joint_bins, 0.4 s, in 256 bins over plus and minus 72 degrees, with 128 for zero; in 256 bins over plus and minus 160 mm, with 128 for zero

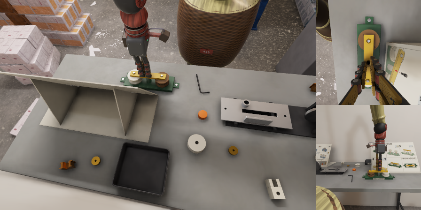R joints 24 11 35 102 0 32 56, 477 -203 72, -1 0 -100, 99 17 -1, 8. Torso joints 243. Camera 865 0 567, -46 -20 -87, -29 96 -7

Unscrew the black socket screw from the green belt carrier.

127 128 128 127 128 128 39 0 128
